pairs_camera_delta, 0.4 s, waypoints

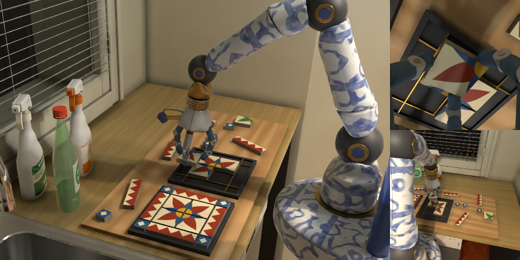R -14 69 1298, -13 88 45, 28 -40 87, 58, tips 0 -35 146, 34 19 147, -34 18 147. Base. Camera 725, 4 -89 -45

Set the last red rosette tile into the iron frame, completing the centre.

position x=+81 y=+24 z=-19 rotation rx=-1.1 ry=+0.9 rz=+4.2 grip=-15 thumb thumb_x=+0 thumb_y=+4 thumb_z=-1 index index_x=-11 index_y=-3 index_z=-2 middle middle_x=+11 middle_y=-3 middle_z=-2 | base forward=+0 left=+0 turn_left=+0.0
